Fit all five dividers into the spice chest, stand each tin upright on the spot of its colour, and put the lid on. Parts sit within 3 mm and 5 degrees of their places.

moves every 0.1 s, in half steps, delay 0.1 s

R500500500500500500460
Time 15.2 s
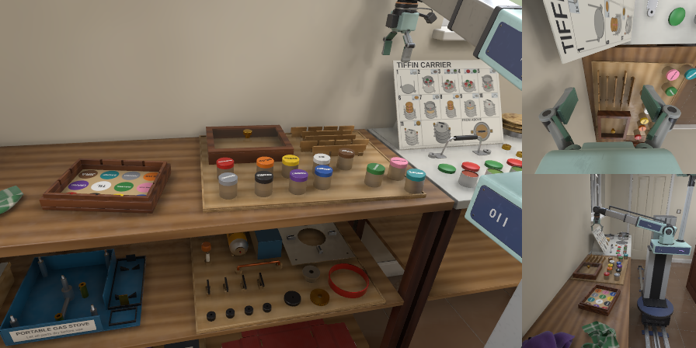C529 R609551536500600500524500403096e612500512

R488500492500500500460
R471500480500500500460
R443504461500500500460
R418510446500502500460
R400522434500502500473
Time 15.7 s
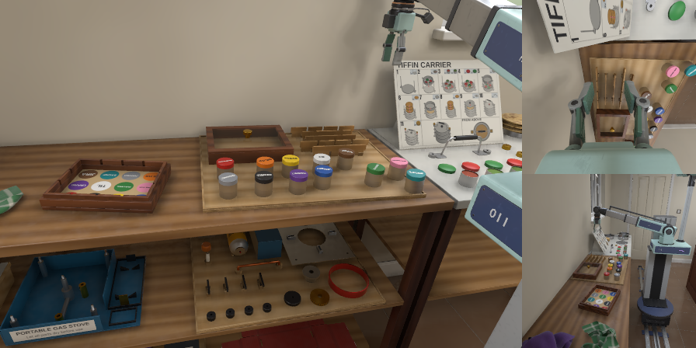C529 R602551532500600500524500403038e606500508

R391536429500504500500
R394556429500504500500
R399574432500504500500
R411594441500504500500
R426608449498504501500
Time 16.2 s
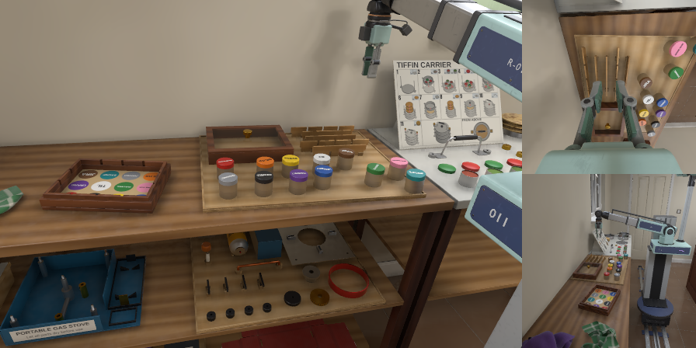C529 R583562519501600500521500402022e589510495

R439622459498506501500
R450630466
R456628471501504502500
R461620475501504502500
R470600478
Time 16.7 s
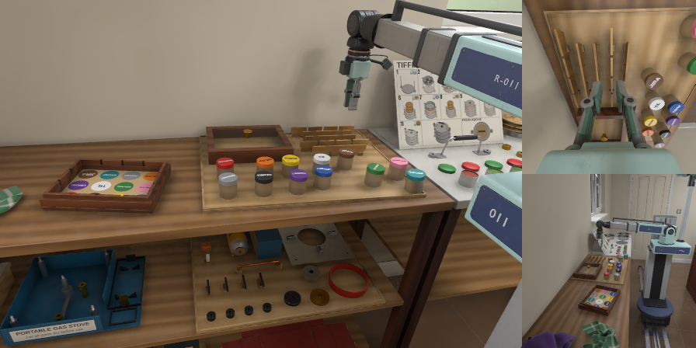C529 R572586512500600500518500402022e580530488

R477578485
R487556490
R495542497
R499528498
hold
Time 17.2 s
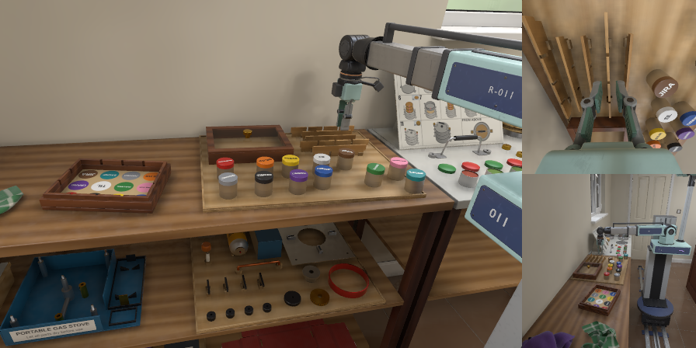C529 R569598510500600500518500402022e578540486

hold
hold
hold
R489518499
R480536498
R475554497
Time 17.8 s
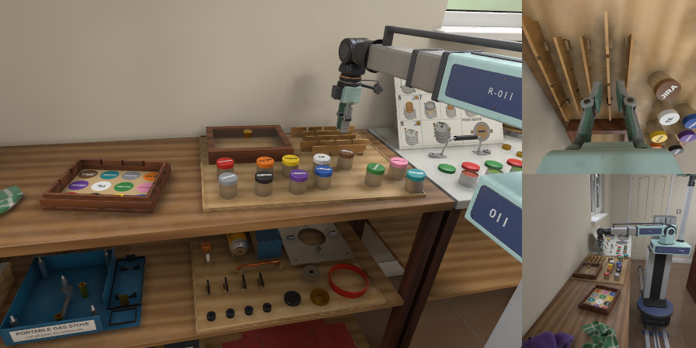C529 R569600510500600500518500402022e577543486

R477562498
R486562499
R492558499
R497540500
hold
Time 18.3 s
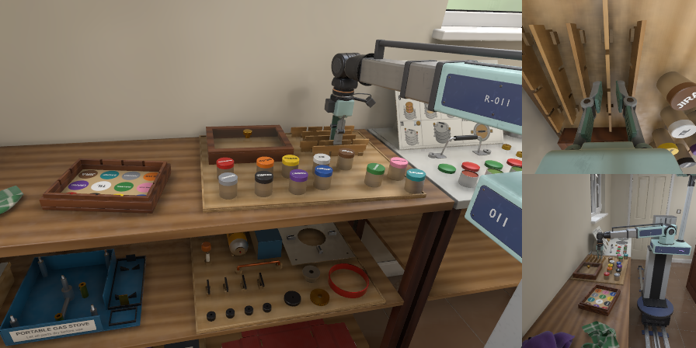C529 R565612509500600500518500402022e575552486

R500508500
hold
hold
hold
R500500500499500498478
hold
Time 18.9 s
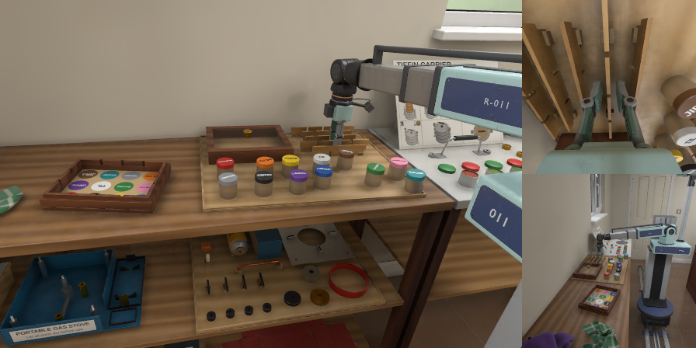C529 R565613509500600500518500402022e575553486

hold
hold
hold
hold
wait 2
R500476500
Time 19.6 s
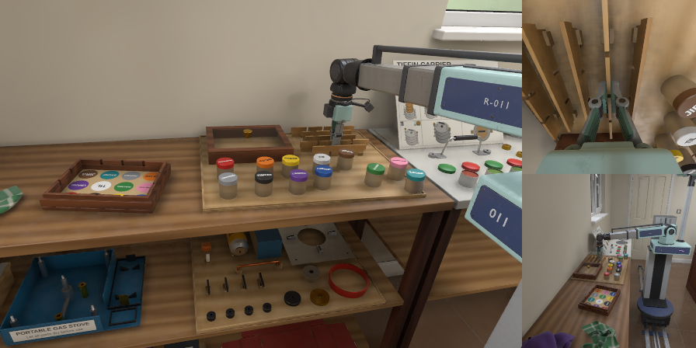C529 R565613509500600500518500402004e574553487

R500450500
R500422500
R496408498
R474408490500502500500
R447416479500504500500
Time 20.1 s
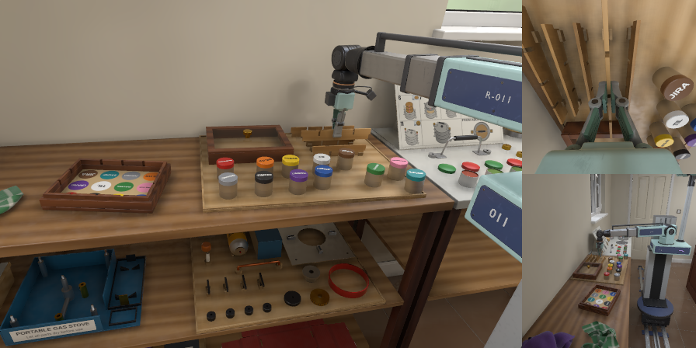C529 R565600509500600500518500402004e574542486

R413438465
R385462454500504500500
R369482446500504500500
R359494444500504500500
R357498444500504500500
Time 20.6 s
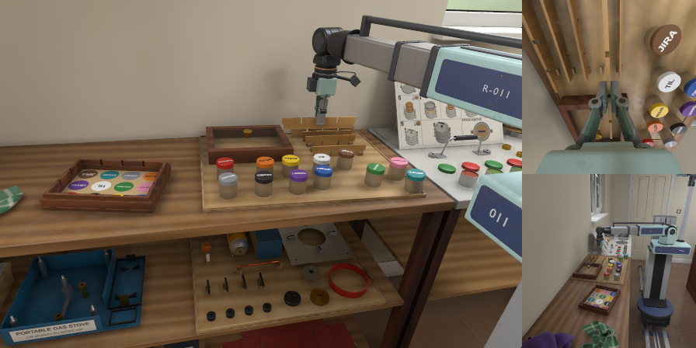C529 R544592501501600500515500401004e556535479

R357500444500506500500
R355500442
R355500442498506501500
R355500442
R355500442498504501500
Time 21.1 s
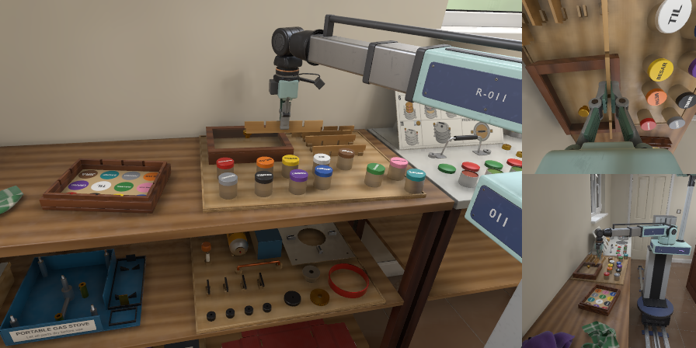C529 R516592490501600500511500401004e531535471

R355500442500504500500
R355500442500504500500
R355500442500504500500
R355500442500504500500
R357500441500506500500
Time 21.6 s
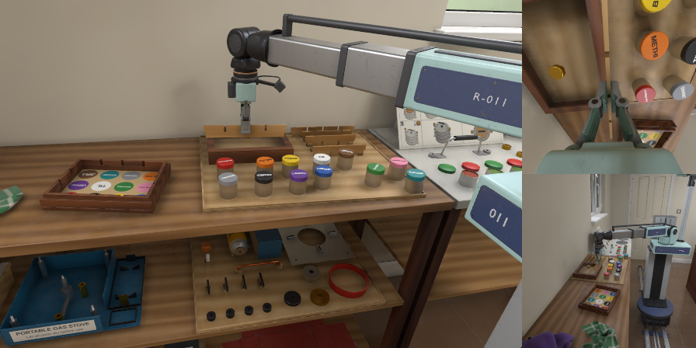C529 R488592479502600500509500400004e506535462

R357500441
R357500441500506500500
R355500442
R355500442498504501500
R355500442498504501500
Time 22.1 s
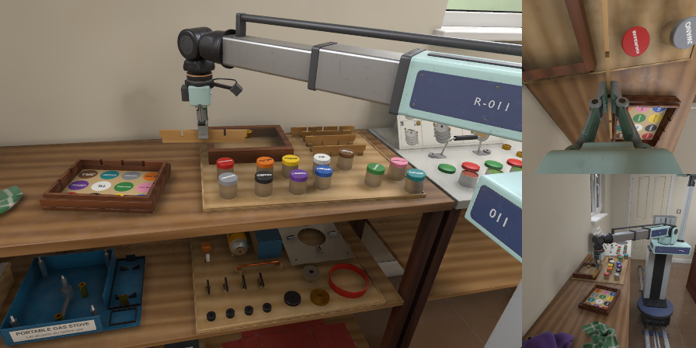C529 R461592467502600500505500400004e480535453

R355500442498504501500
R355500442500504500500
R355500442500504500500
R357500444500506500500
R359502444
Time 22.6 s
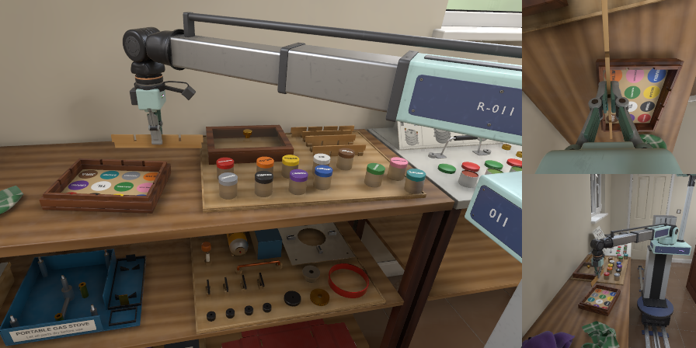C529 R435592457502600500503500400004e459535447

R368506448500504500500
R392516456500504500500
R417528467
R450534479
R473536489
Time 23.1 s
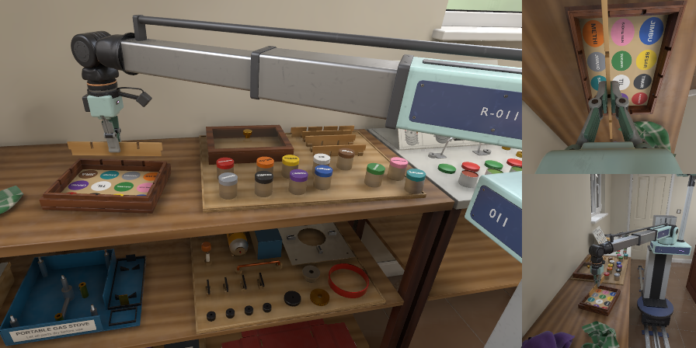C529 R412596448503600500500500400004e434538438

R489532496
R497528500
hold
R500512500
hold
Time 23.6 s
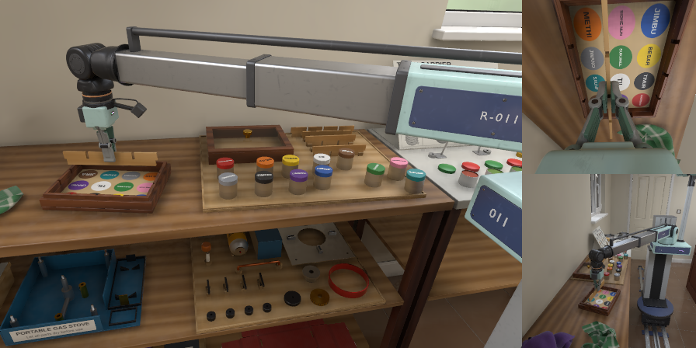C529 R411601447502600500500500400004e433543438

hold
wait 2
R503502503
R503504507502500499500
R503510507
R502516506
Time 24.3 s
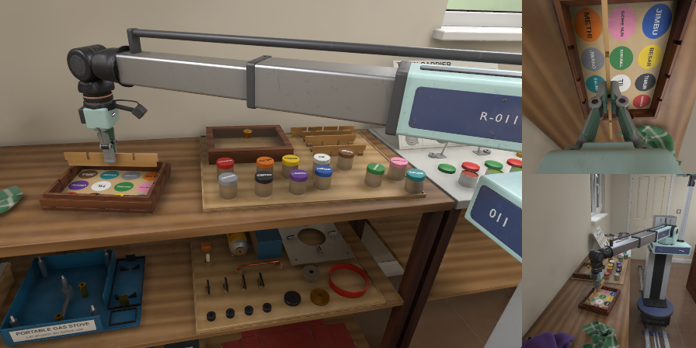C529 R411601448503600500500500400004e433543438

R501526502
R501532502
R500532500
R500528500
R500522500
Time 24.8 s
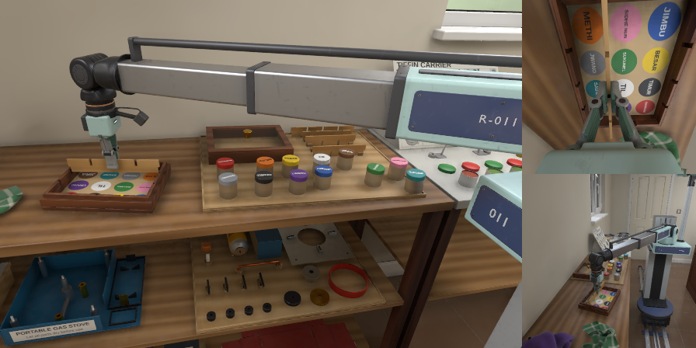C529 R412607448503600500500500400004e433548438

R500516500
R500510500
R500506500
hold
hold
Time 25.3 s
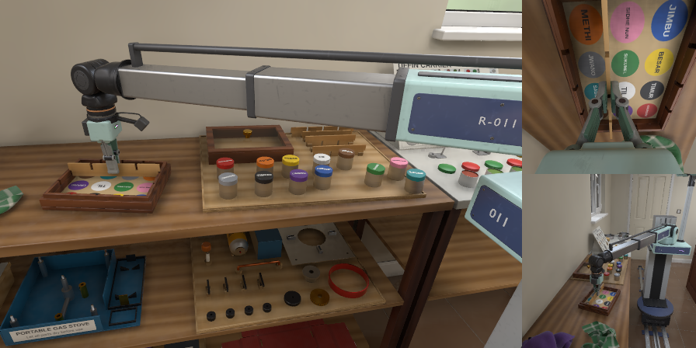C529 R412609448503600500500500400004e433550438

hold
hold
R497500500
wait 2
R500504500
R500506500
R500510500500500503500
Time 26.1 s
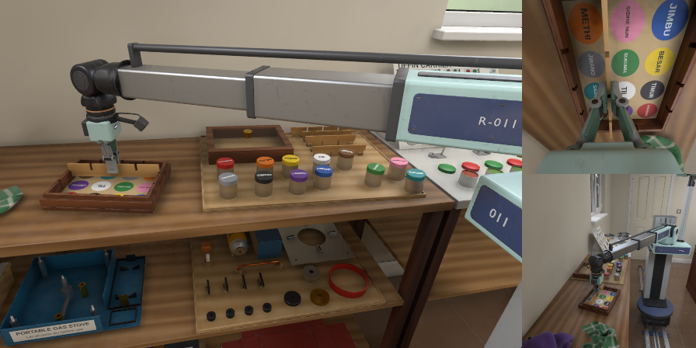C529 R411609448503600500500500400004e432551438

R503512500498500504500
R503514500
R500516500
R500512500
hold
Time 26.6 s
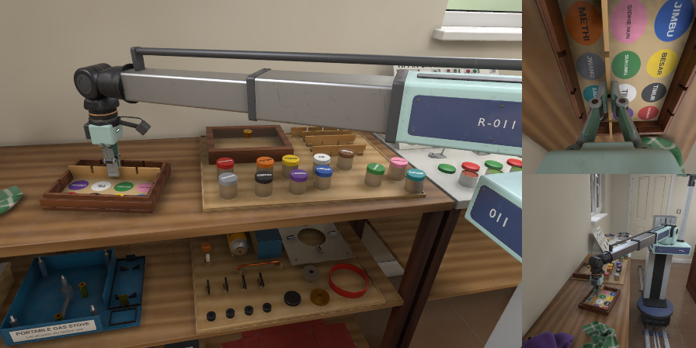C529 R412612448501600499500499400004e434553439

hold
hold
R500502500500500500516
hold
hold
hold
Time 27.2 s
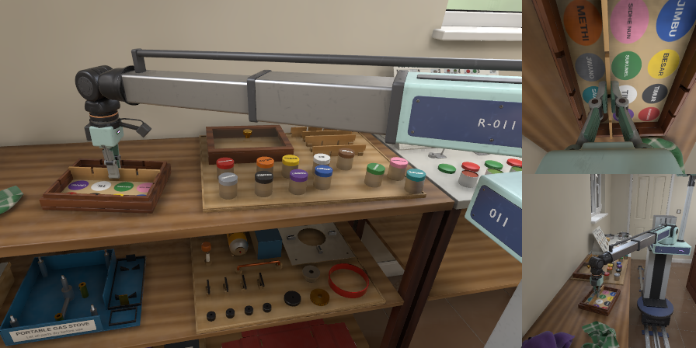C529 R412612448501600499500499400010e434554439

hold
hold
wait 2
R500476500
R500450500
R503422500
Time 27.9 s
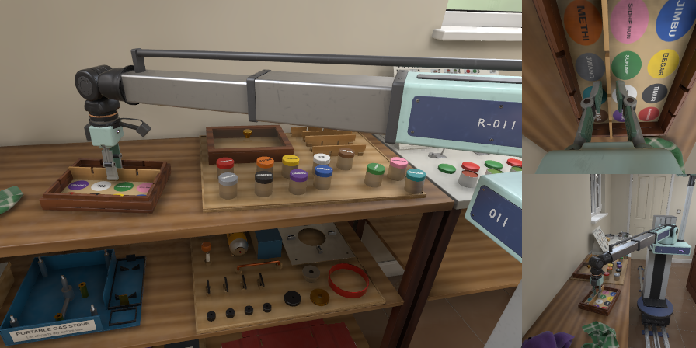C529 R411610449501600499500499400022e434551439

R508408504500498500500
R532412518
R559424535500496500500
R590450554
R610472566500496500500
